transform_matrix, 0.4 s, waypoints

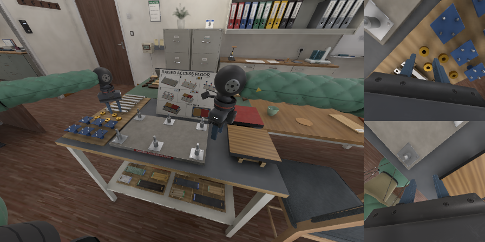R 526 -40 127, 0 1 -100, 90 -44 0, 42. L 686 556 56, 0 0 -100, -56 83 0, 42. Base. Camera 146 22 455, 78 17 -60, 21 -98 0
right matrix: 0.437 0.900 0.005 0.526 0.900 -0.437 0.006 -0.040 0.008 0.002 -1.000 0.127; gripper: 0.042
left matrix: -0.826 -0.563 -0.005 0.686 -0.563 0.826 -0.001 0.556 0.004 0.002 -1.000 0.056; gripper: 0.042
base: 0.000 0.000 0.000

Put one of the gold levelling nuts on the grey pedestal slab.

right matrix: 0.311 0.950 -0.002 0.523 0.950 -0.311 0.003 -0.042 0.002 -0.003 -1.000 0.123
left matrix: -0.832 -0.555 0.001 0.687 -0.555 0.832 -0.005 0.556 0.002 -0.005 -1.000 0.054
